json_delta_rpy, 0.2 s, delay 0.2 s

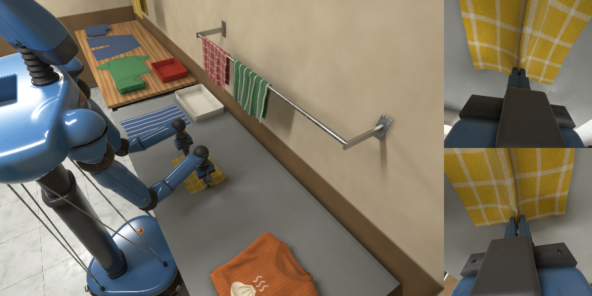R 505 -114 40, 9 0 -100, 100 2 9, 9. L 495 133 40, 9 0 -100, -100 -3 -9, 4. Base. Camera 149 -913 1133, 35 62 -70, 87 -50 -1

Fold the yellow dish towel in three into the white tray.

{"right": {"position": {"x": 0.9, "y": 0.1, "z": 19.1}, "rotation": {"roll": 0.1, "pitch": -2.4, "yaw": 0.0}, "grip": 0.05}, "left": {"position": {"x": 0.3, "y": -0.4, "z": 19.1}, "rotation": {"roll": 0.0, "pitch": -2.3, "yaw": 0.1}, "grip": 0.06}}
